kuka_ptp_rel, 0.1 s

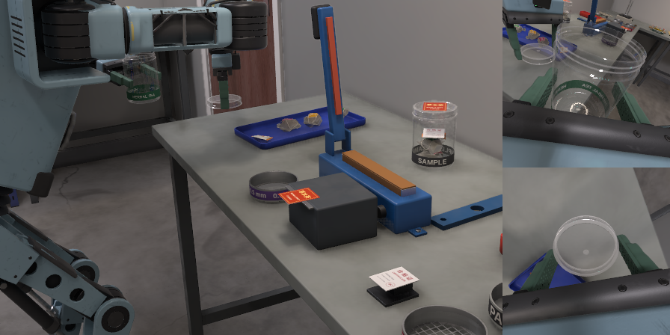R joints 114 14 -93 88 -94 86 -75, 508 -20 70, -1 0 -100, 52 86 -1, 86. L joints 79 75 -85 140 -26 7 -98, 345 102 131, 25 -95 -21, -97 -26 1, 81. Torso joints 381. Base. Camera -311 -1431 527, 49 79 -37, 83 -55 -6

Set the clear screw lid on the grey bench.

R: PTP_REL {A1 -1.28, A2 0.03, A3 -0.69, A4 -1.06, A5 -1.41, A6 -1.46, A7 1.94}
R: GRIP(83.1)
L: PTP_REL {A1 0.08, A2 -0.03, A3 -0.08, A4 0.00, A5 -0.03, A6 -0.03, A7 0.04}
L: GRIP(75.0)
